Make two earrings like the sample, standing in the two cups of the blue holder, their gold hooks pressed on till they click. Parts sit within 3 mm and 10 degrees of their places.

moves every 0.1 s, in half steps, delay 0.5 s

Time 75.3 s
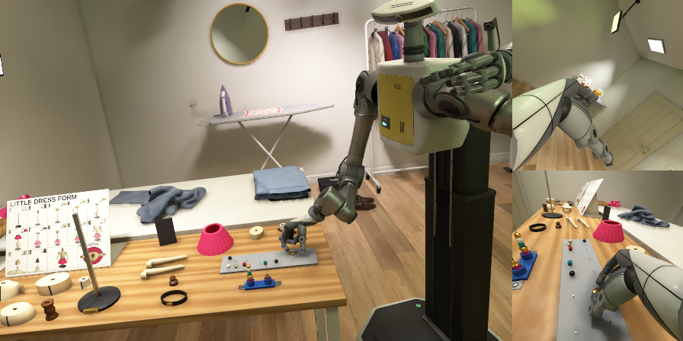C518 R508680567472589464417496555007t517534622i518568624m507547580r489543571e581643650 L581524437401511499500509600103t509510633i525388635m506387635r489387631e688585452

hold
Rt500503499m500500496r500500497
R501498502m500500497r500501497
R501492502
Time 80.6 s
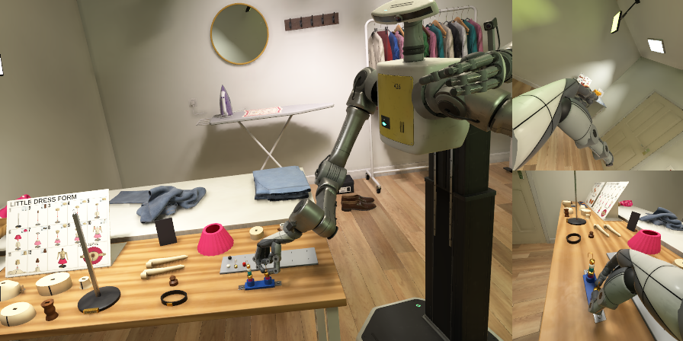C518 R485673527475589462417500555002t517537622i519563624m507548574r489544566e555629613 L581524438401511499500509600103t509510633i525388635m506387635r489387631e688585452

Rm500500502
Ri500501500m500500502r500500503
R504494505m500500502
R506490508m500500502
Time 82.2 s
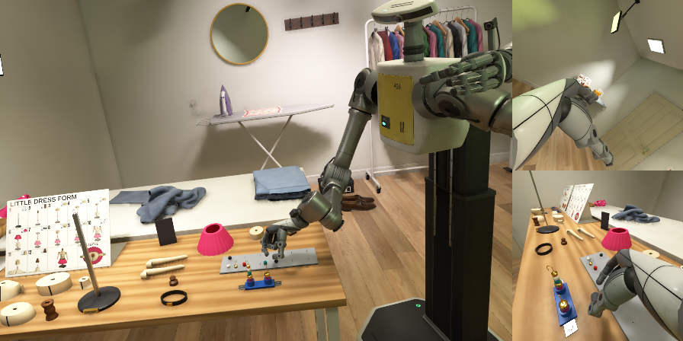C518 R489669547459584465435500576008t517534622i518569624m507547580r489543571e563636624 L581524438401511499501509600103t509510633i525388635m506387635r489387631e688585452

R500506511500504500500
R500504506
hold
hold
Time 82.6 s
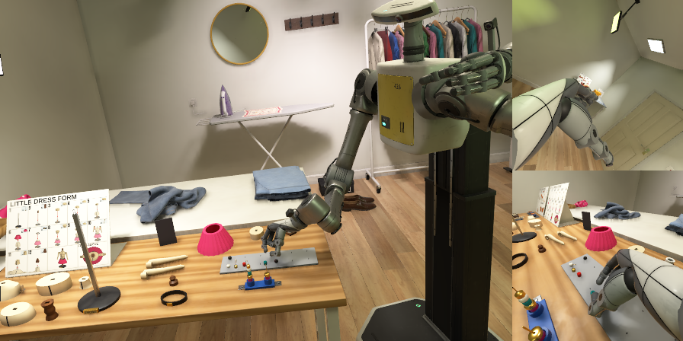C518 R487672556452582469446500584008t517534622i518569624m507547580r489543571e565638627 L581524438401511499501509600103t509510633i525388635m506387635r489387631e688585452

hold
hold
hold
R492514492
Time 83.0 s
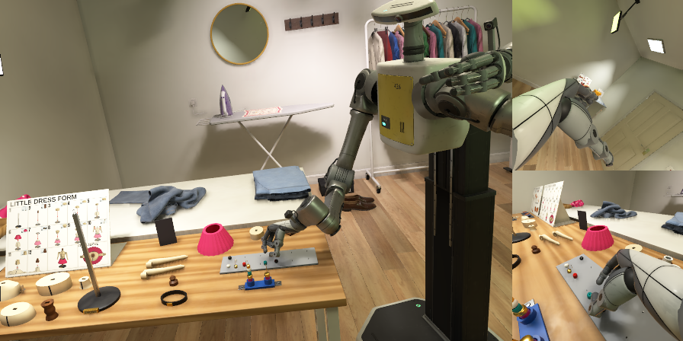C518 R487674557451582470448500585008t517534622i518569624m507547580r489543571e566638627 L581524438401511499500509600103t509510633i525388635m506387635r489387631e688585452

R483530485
R482534488
R489526494t500502500i500498500
R497514499t501505500i501495500
R501506502t501505500
Rt501505500i501495500
Rt501505500i500495500
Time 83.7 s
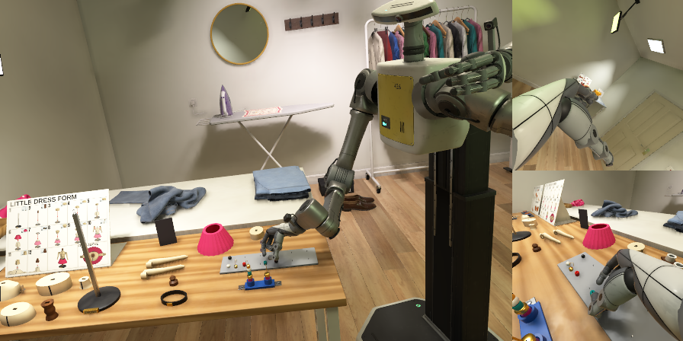C518 R485678555451582470448500585008t517534622i518569624m507547580r489543571e565637624 L581524438401511499500509600103t509510633i525388635m506387635r489387631e688585452

Rt500502499i500498499m500500499
Rt500502499i500498498m500500497r500500498
Rm500500496r500500497
Rr500500497
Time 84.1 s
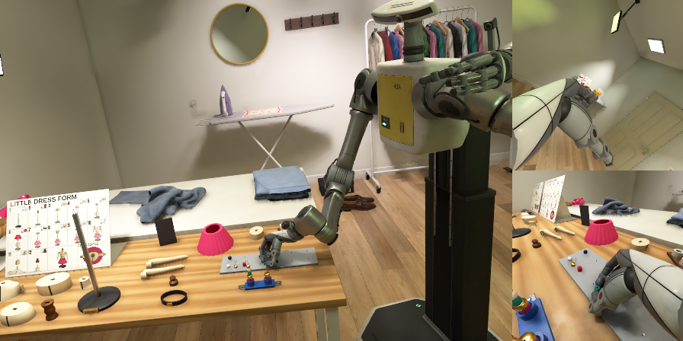C518 R484681555451582470448500585002t518538622i519564624m507547580r489543571e565637623 L581524438401511499500509600103t509510633i525388635m506387635r489387631e688585452

Rm500500498r500501498
R503492501
R503484501
R502472499498496501500
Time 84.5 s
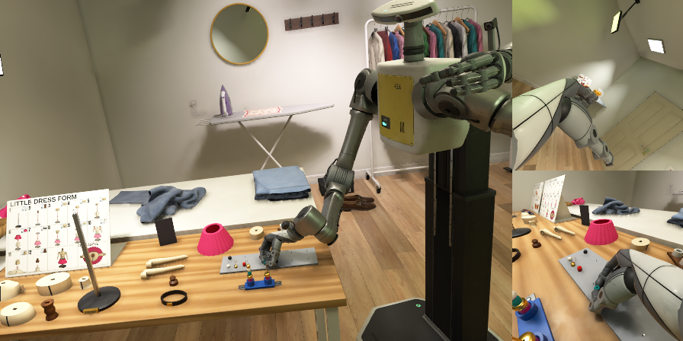C518 R484681555451582470448500585001t518539622i519563624m507547578r489543570e565637623 L581524438401511499500509600103t509510633i525388635m506387635r489387631e688585452

R502460495498492501500e488496512
R504450483500486500500
R507444469500480500500
R510448452500474500500
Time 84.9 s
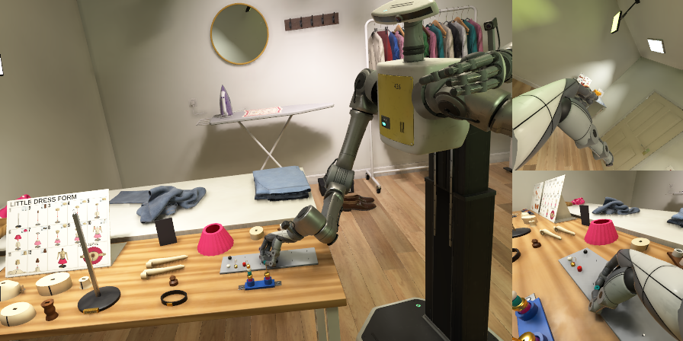C518 R484680555451582470448500585001t518539622i519563624m507547576r489544567e565637623 L581524438401511499500509600103t509510633i525388635m506387635r489387631e688585452

R513454438501472502500e479488487
R514464434500472500500e479486481
R511474439500476500500e482486477
R509484449498482501500e488488477
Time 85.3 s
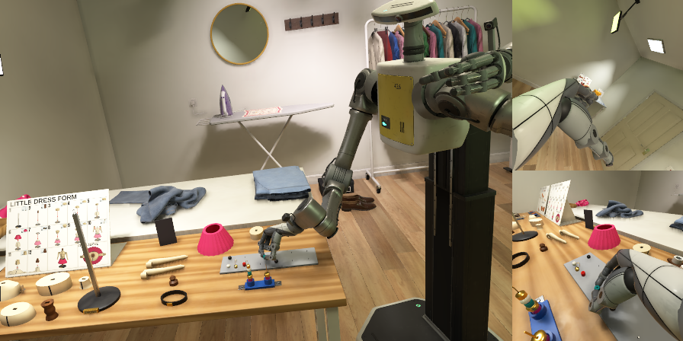C518 R484672552454582466442500581001t518539622i519563624m507547576r489544567e562636625 L581524438401511499501509600103t509510633i525388635m506387635r489387631e688585452

R506490458498488501500e491490478
R504494472
R502496484500496500500
R500498494
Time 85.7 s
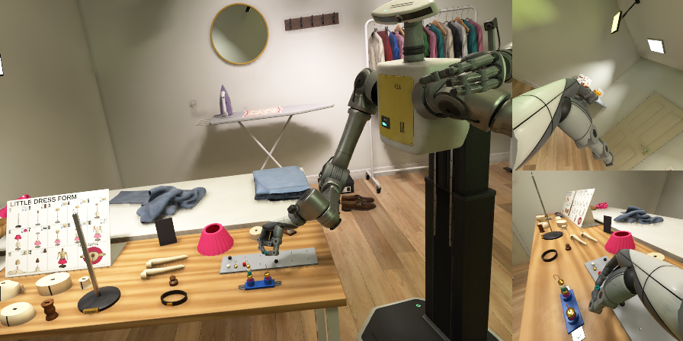C518 R487663539461582458427500569001t518539622i519563624m507547576r489544567e558634622 L581524437401511499500509600103t509510633i525388635m506387635r489387631e688585452

R499498498
hold
hold
hold
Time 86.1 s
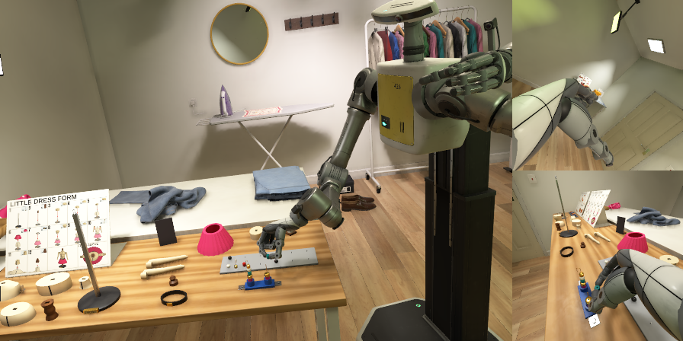C518 R488662531464582456422500563001t518539622i519563624m507547576r489544567e557632618 L581524438401511499500509600103t509510633i525388635m506387635r489387631e688585452

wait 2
R495500493499500498500
R489502485
R489502485497500499500
R492502492497500499500
R497504499
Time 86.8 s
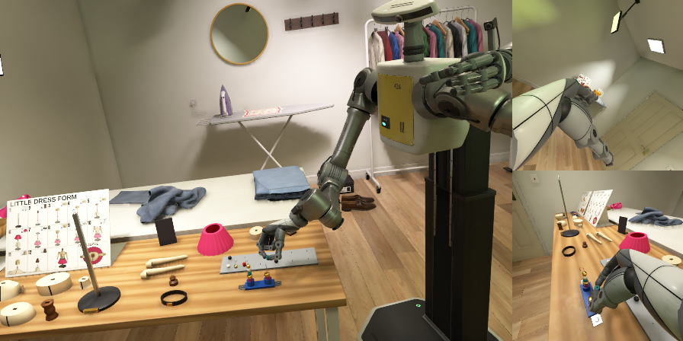C518 R488662530464582455422500562001t518539622i519563624m507547576r489544567e557632618 L581524438401511499500509600103t509510633i525388635m506387635r489387631e688585452

R499504503
R502506504
R501508502t499503499m500500499r500500499
R501512502
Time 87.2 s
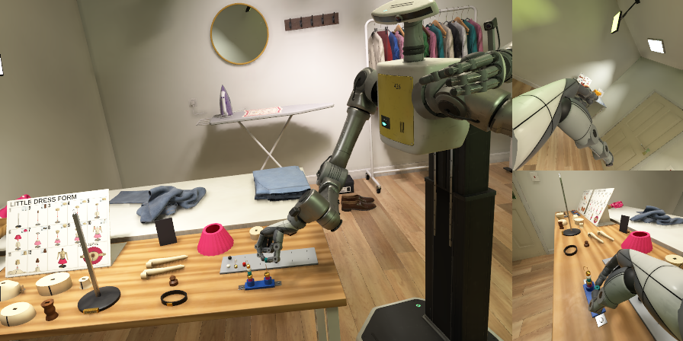C518 R486663527465582455422501562001t518539622i519563624m507547576r489544567e556631615 L581524437401511499500509600103t509510633i525388635m506387635r489387631e688585452

R501516502t499503499
R503522501t499502499
R501524502t499502499
R501522502t499502499
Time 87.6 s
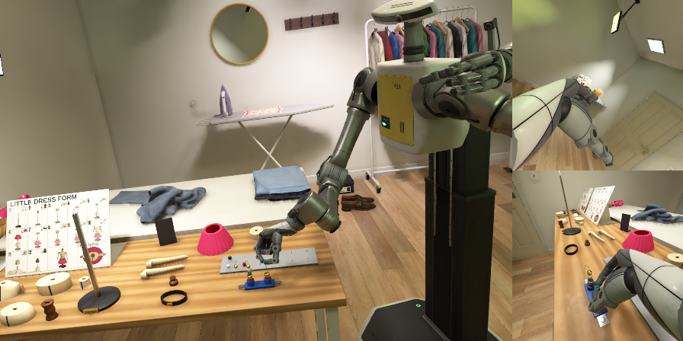C518 R486664527465582454422502562001t518539622i519563624m507547576r489544567e556631615 L581524438401511499500509600103t509510633i525388635m506387635r489387631e688585452

R502516504t499502499
R503508501t500501500i500499500
R503504501t500499500i500501500
hold
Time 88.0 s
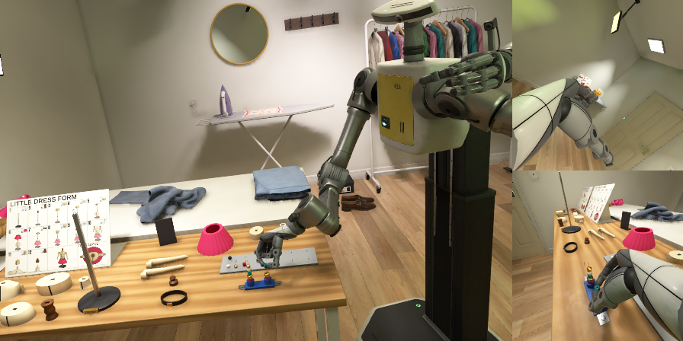C518 R485669527465582454422502562001t518539622i519563624m507547575r490544566e557631614 L581524438401511499500509600103t509510633i525388635m506387635r489387631e688585452

Rt500499500i500501500
Rt500499500i500501500
Rt499497500i499503500
Rt499496500m500500501r500500501
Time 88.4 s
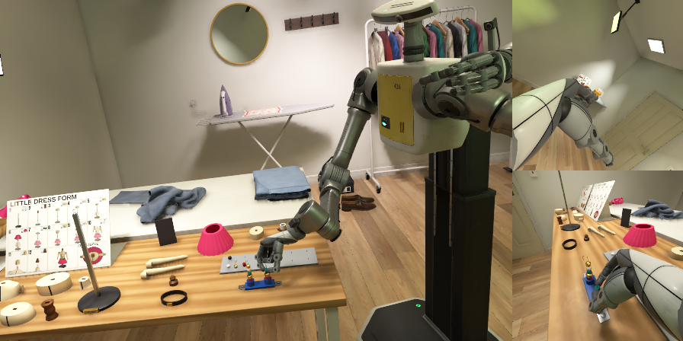C518 R485672527465582454422502562001t518538622i519564624m507547575r490544566e558632614 L581524438401511499500509600103t509510633i525388635m506387635r489387631e688585452

Rm500500502r500499503
Ri500501500r500499504e492496501
R502494506m499500502
R504488509m499500502r500500502
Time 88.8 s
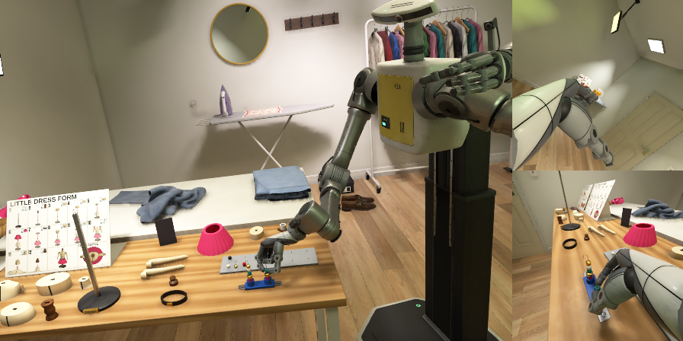C518 R486672527465582454422502562003t517537622i519565624m507547575r490544566e558632614 L581524438401511499500509600103t509510633i525388635m506387635r489387631e688585452

R510482518500502500500m500500502
R511478532500504500500m500500502
R497480551500510500500m500500502
R478486566500518500500
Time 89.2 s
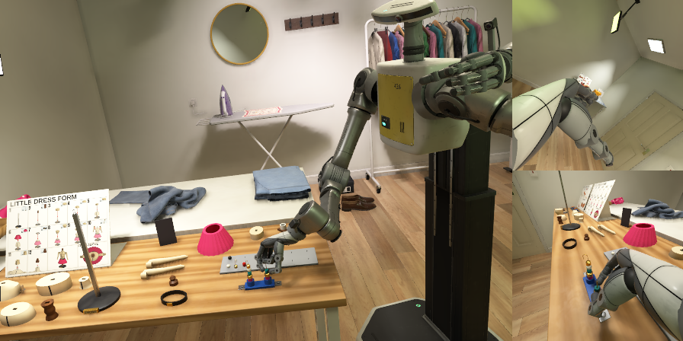C518 R486672527465582454422502562008t517533622i518568624m507547577r490543570e557631615 L581524438401511499500509600103t509510633i525388635m506387635r489387631e688585452

R454494571501524502500e487496516
R436502570501528502500e478488505
R425508564503532501500e474482489
R422512558503532501500e472480479
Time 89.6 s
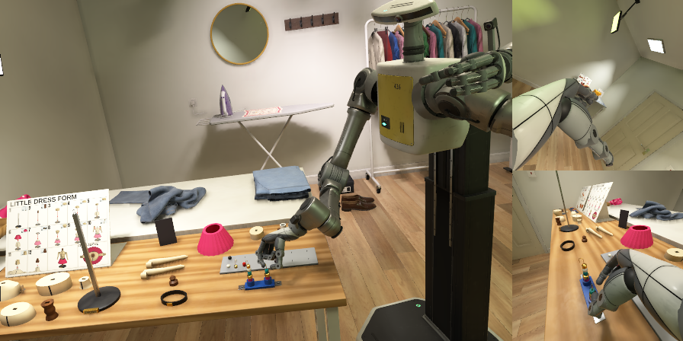C518 R487668531465582455423502564009t517533622i518568624m507547579r490543571e558633619 L581524437401511500501509600103t509510633i525388635m506387635r489387631e688585452

R428512550501528502500e471478477
R433512543501524502500e471476477
R447512535500518500500
R461510525500512500500
